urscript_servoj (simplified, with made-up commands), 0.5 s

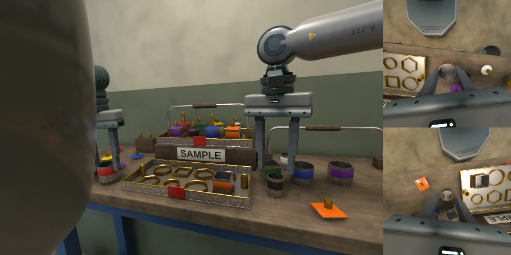R joints 87 61 -93 131 -95 87 -87, 455 -295 74, -1 -1 -100, 38 92 -1, 52. L joints 94 42 -105 129 84 -78 96, 461 173 53, 0 0 -100, -15 99 0, 53. Torso joints 676. Camera 30 -207 256, 95 24 -20, 23 -97 -6
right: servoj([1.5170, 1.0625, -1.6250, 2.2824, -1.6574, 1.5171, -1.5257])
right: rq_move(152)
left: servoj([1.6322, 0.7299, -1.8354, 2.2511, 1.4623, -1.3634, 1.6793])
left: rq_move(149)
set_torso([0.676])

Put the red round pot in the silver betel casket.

right: servoj([1.5180, 1.0625, -1.6245, 2.2825, -1.6561, 1.5178, -1.5255])
left: servoj([1.7081, 0.5190, -1.7630, 2.0757, 1.6140, -1.4009, 1.6942])
left: rq_move(169)
